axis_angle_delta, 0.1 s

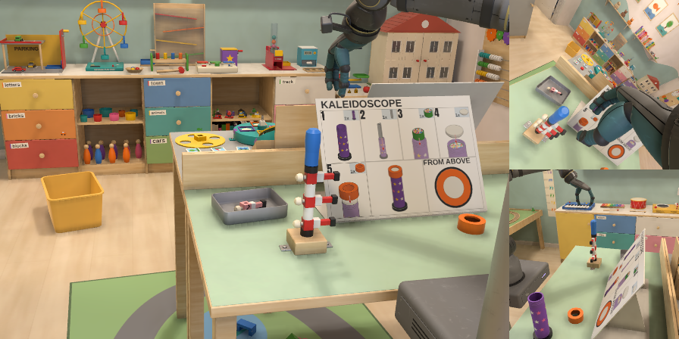R 363 257 350, 2 2 -100, 100 -2 2, 42, tips 12 12 104, 18 67 106, 4 66 105. Base. Camera -609 614 547, 92 -19 -34, -20 -98 3

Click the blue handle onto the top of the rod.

done
